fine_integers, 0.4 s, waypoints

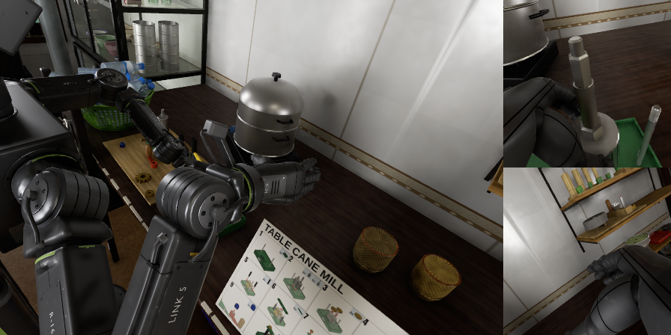R 341 -443 495, 81 47 -33, 53 -84 10, 81, tips 13 -10 103, 18 89 104, 3 90 105, -11 90 102, -24 88 86. L 489 -140 137, -2 -57 -82, -100 5 -1, 44, tips 13 -6 105, 19 -63 105, 4 -64 105, -9 -36 47, -18 -35 43. Base. Camera -3 -618 752, 66 46 -59, 65 -75 14
34064,-44258,49504,-22658,-7435,-16490,8060,1254,-1039,10328,1775,8902,10426,331,8964,10527,-1055,8992,10217,-2366,8786,8575,48943,-13952,13719,18246,-19155,5867,4431,1304,-645,10470,1941,-6310,10533,370,-6362,10500,-873,-3620,4689,-1826,-3470,4252,0,0,0

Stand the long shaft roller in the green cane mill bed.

34071,-44142,49538,-22654,-7461,-16506,8060,1252,-1034,10329,1776,8898,10428,330,8961,10529,-1056,8989,10218,-2366,8784,8577,48871,-13768,12977,18221,-19127,5880,2973,1748,-5053,9151,1735,-3971,9745,415,-4234,9675,-905,-3563,4658,-1789,-3470,4245,5,1,1
